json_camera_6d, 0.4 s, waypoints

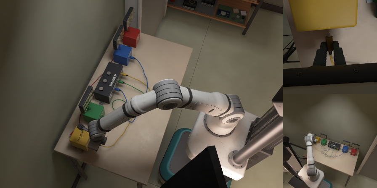R -222 253 1401, -12 44 89, 34 -83 45, 13. Base. Camera 1416, 3 -47 -88
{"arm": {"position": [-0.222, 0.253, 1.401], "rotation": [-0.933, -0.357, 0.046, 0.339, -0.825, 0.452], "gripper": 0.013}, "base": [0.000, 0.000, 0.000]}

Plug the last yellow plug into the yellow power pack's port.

{"arm": {"position": [-0.242, 0.247, 1.404], "rotation": [-0.931, -0.363, 0.050, 0.344, -0.821, 0.455], "gripper": 0.000}, "base": [0.000, 0.000, 0.000]}
